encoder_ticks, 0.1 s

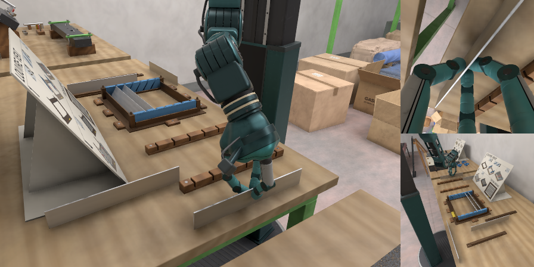R joints -37 17 79 31 -69 142, 382 318 36, -15 4 -99, -28 -96 0, 6, tips 0 -11 153, 10 6 153, -9 5 154. Torso joints 812. Base. Camera 794 558 399, -66 -59 -47, -67 74 1
1626,2241,2952,2400,1264,3668,6,0,-11,153,10,6,153,-9,5,154,812,0,0,2048

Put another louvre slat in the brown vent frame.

1626,2241,2951,2400,1264,3667,0,0,-4,150,3,2,149,-1,1,150,812,0,0,2048
